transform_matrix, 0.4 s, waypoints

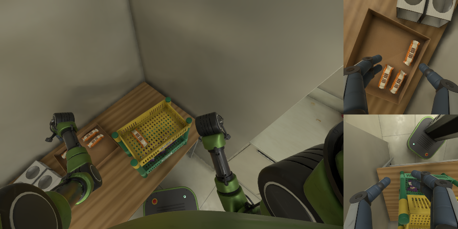R 365 -224 318, 0 0 -100, -64 77 0, 44, tips 0 -31 146, 12 30 146, -12 30 147. L 501 546 160, -24 17 -96, 51 86 2, 79, tips 0 49 145, 12 -48 147, -12 -48 147. Base. Camera 100 -8 1021, 50 -7 -86, -14 -99 0
right matrix: -0.769 -0.639 -0.005 0.365 -0.639 0.769 -0.004 -0.224 0.007 0.000 -1.000 0.318; gripper: 0.044; thumb: 0.000 -0.031 0.146; index: 0.012 0.030 0.146; middle: -0.012 0.030 0.147
left matrix: -0.825 0.512 -0.241 0.501 0.484 0.859 0.168 0.546 0.293 0.022 -0.956 0.160; gripper: 0.079; thumb: 0.000 0.049 0.145; index: 0.012 -0.048 0.147; middle: -0.012 -0.048 0.147
base: 0.000 0.000 0.000

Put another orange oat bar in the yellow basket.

right matrix: -0.769 -0.639 -0.004 0.365 -0.639 0.769 -0.003 -0.224 0.005 0.000 -1.000 0.318; thumb: 0.000 -0.032 0.146; index: 0.012 0.031 0.147
left matrix: -0.594 0.731 -0.337 0.499 0.634 0.683 0.363 0.575 0.495 0.002 -0.869 0.149
